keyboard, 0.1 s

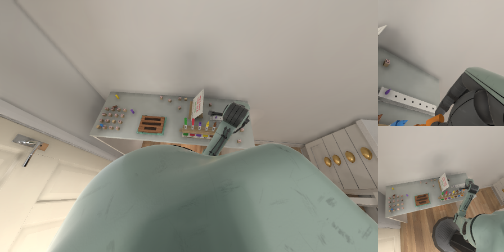R 243 587 352, 18 98 -1, 47 -8 88, 2, tips 20 40 148, 22 68 150, 8 55 76, -13 52 68. Base. Head -33 62. Camera 775, 0 88 47, 100 0 0

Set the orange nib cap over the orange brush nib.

> f4 x2
